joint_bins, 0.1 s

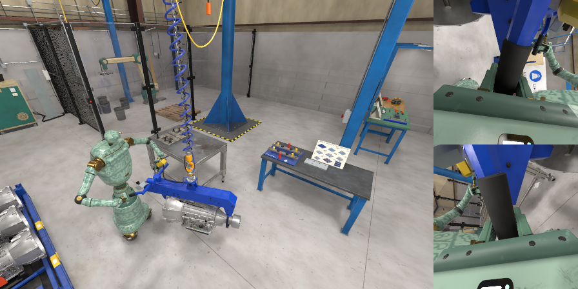R joints 6 58 -25 103 149 -59 -20, 383 -208 209, 20 94 -27, 46 -33 -82, 33. L joints 25 67 -47 105 149 -50 -20, 396 210 211, 18 -90 -40, -45 -44 78, 33. Torso joints 364. Base. Camera 1562 -1335 1616, -22 83 -50, 96 26 0

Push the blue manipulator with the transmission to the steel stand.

128 128 128 128 128 128 128 1 128 128 128 128 128 128 128 1 128 131 126 128
